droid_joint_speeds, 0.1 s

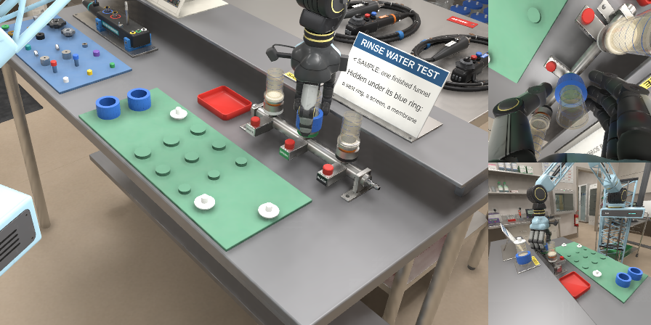R joints 24 52 2 80 -2 48 -32, 797 -300 960, 1 0 -100, 98 20 1, 65, tips 0 -45 176, 30 42 178, 0 43 178, -30 42 178. Torso joints 596. Camera -231 -595 1626, 73 32 -60, 42 -91 4

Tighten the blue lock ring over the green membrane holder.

[0.22, 0.04, 0.40, -0.04, -0.45, 0.09, -1.44, 0.58, 0.000, 0.000, 0.000, 0.000, 0.000, 0.000, 0.000, 0.000, 0.000, 0.000, 0.000, 0.000, 0.000]
